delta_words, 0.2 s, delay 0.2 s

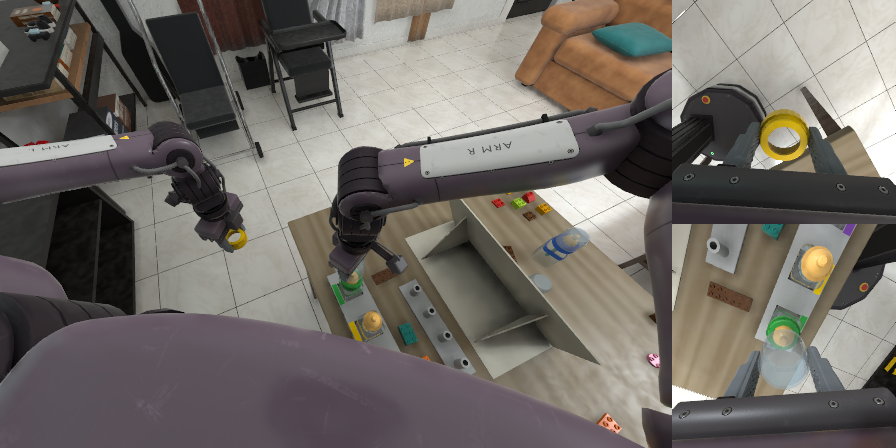R 37 527 223, 0 100 0, -60 0 -80, 53. L -261 566 317, 0 100 0, 26 0 97, 54. Base. Head 14 57. Camera 717, 0 84 54, 100 0 0

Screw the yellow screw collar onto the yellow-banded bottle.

R right 2 down 9 near 1 tipaway 0 close 4 L near 1 close 6 B500500500
